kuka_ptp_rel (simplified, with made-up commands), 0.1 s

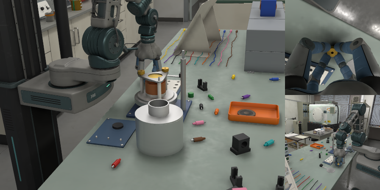R joints -2 -76 7 138 0 36 0, 282 259 19, 0 0 -100, 21 98 0, 19, tips 0 -19 156, 19 0 156, 0 18 157, -19 0 156. Torso joints 575. Base. Camera 904 -1099 567, -40 83 -39, 91 42 -4

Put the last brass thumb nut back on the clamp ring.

PTP_REL {A1 0.02, A2 -0.03, A3 -0.34, A4 -0.06, A5 0.01, A6 0.40, A7 0.01}
GRIP(3.8)
